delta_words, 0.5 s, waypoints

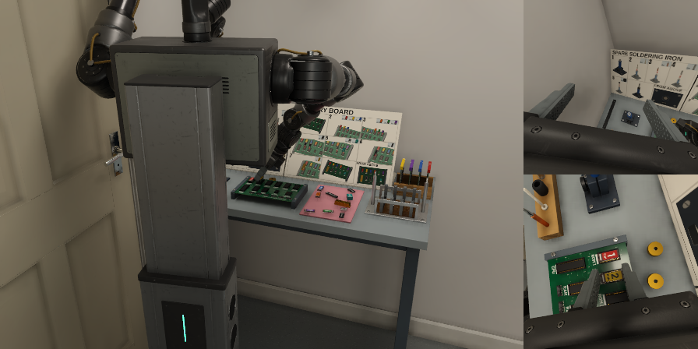R -13 694 1641, -49 85 19, 36 0 93, 35. L -192 251 1649, -17 60 78, 90 41 -12, 110. Base. Camera 749, 0 39 92, 100 1 0

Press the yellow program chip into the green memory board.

R down 7 tipaway 0 close 9 L up 1 tipaway 0 B500500500
